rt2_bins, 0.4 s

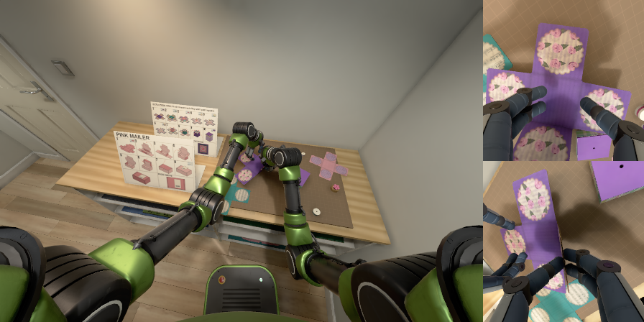R 595 -124 157, 28 -1 -96, -75 -63 -21, 0, tips 0 -6 145, 12 7 147, -12 8 146. L 695 -80 125, 2 -8 -100, 68 -73 7, 45, tips 0 31 145, 12 -31 147, -12 -31 147. Base. Head 0 52. Camera 111 -1 807, 62 0 -79, 0 -100 0

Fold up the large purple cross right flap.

0 97 142 139 118 123 145 255 128 128 128 128 128 128 128 128 128 115 116 149 142 144 131 164 128 128 128 128 128 128 128 128 128 128 128 128 128 128
